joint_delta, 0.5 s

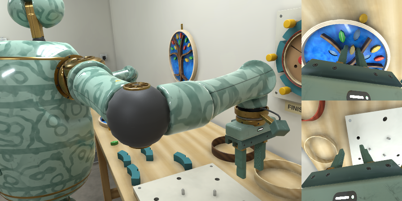R joints 104 117 -97 110 -129 109 70, 232 -602 99, 1 -1 -100, -93 38 -1, 48. L joints 74 16 -60 58 98 -119 -85, 606 168 23, 0 1 -100, 36 -93 -1, 24. Torso joints 326. Base. Camera -279 -762 416, 72 64 -26, 65 -76 -8

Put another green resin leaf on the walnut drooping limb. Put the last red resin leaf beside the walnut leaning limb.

R488501502441513481450500 L535519495563585421576495 B500500500
